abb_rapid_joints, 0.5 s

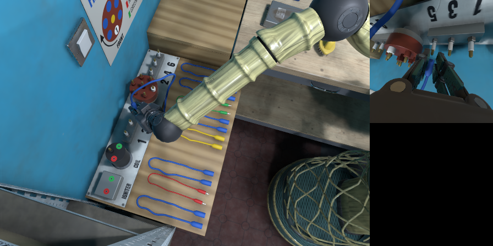R joints 115 5 34 72 -97 -58 108, 1031 -121 123, 57 -45 -69, 62 79 1, 17. Torso joints 582. Camera 827 219 953, 4 -36 -93, -99 -15 2
MoveAbsJ [115.3,5.3,34.3,71.6,-96.9,-57.6,108.0], vmax, fine, tool0;
g_MoveTo 16.8;
Set_torso [582.2];

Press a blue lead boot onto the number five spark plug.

MoveAbsJ [114.5,5.2,34.7,69.5,-96.0,-57.4,105.9], vmax, fine, tool0;
g_MoveTo 0.0;
